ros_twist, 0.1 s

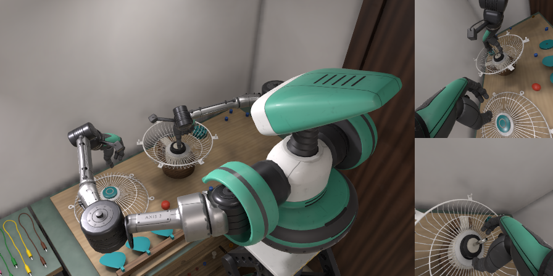R 540 -9 169, 1 0 -100, 77 -64 0, 62, tips 15 8 124, 24 86 126, 6 86 125, -10 40 66, -22 39 60. L 529 273 233, -1 0 -100, -50 87 1, 26, tips 15 -26 124, 24 -67 125, 6 -67 125, -10 -40 66, -21 -39 59. Base. Camera -349 637 1159, 56 -49 -67, -64 -77 4

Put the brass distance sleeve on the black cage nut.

right_twist: {linear: {x: -0.085, y: -0.139, z: 0.110}, angular: {x: 0.00, y: -0.01, z: 0.35}}
right_gripper: {position: 0.040}
right_thumb: {thumb_x: 0.000, thumb_y: 0.031, thumb_z: 0.000}
right_index: {index_x: 0.000, index_y: -0.034, index_z: 0.000}
right_middle: {middle_x: 0.000, middle_y: -0.037, middle_z: 0.001}
right_ring: {ring_x: 0.000, ring_y: 0.000, ring_z: 0.000}
right_little: {little_x: 0.000, little_y: 0.000, little_z: 0.000}
left_twist: {linear: {x: 0.000, y: 0.000, z: 0.000}, angular: {x: 0.00, y: 0.00, z: 0.00}}
left_gripper: {position: 0.026}
left_thumb: {thumb_x: 0.000, thumb_y: 0.000, thumb_z: 0.000}
left_index: {index_x: 0.000, index_y: 0.000, index_z: 0.000}
left_middle: {middle_x: 0.000, middle_y: 0.000, middle_z: 0.000}
left_ring: {ring_x: 0.000, ring_y: 0.000, ring_z: 0.000}
left_little: {little_x: 0.000, little_y: 0.000, little_z: 0.000}
cmd_vel: {linear: {x: 0.000, y: 0.000}, angular: {z: 0.00}}
